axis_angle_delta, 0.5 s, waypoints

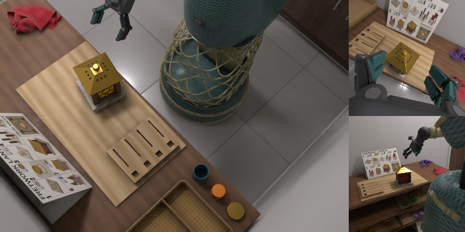R 604 -120 310, 66 6 -75, 8 -100 -1, 100. Camera 1115 534 1506, -32 -21 -92, -65 76 6

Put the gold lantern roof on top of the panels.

position: -0.2 -0.1 0.0; rotation: -0.26 0.93 -0.27 0.4
